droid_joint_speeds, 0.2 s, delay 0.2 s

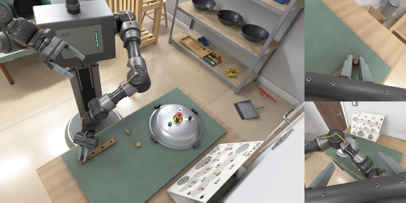R joints 119 40 -63 144 -66 1 -29, 399 -66 1321, 46 69 -56, 85 -53 4, 110. L joints 80 -5 -112 80 -35 -34 -54, 575 -143 885, 51 -41 -76, -62 -78 0, 16. Torso joints 788. Base. Camera 1082 -99 1904, -55 33 -77, 40 91 10

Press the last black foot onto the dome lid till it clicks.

[0.00, -0.02, 0.00, -0.01, 0.00, -0.01, 0.00, 0.00, 0.10, 0.29, 0.13, 0.53, -0.34, -0.31, 0.42, 1.00, 0.000, 0.000, 0.000, 0.00]
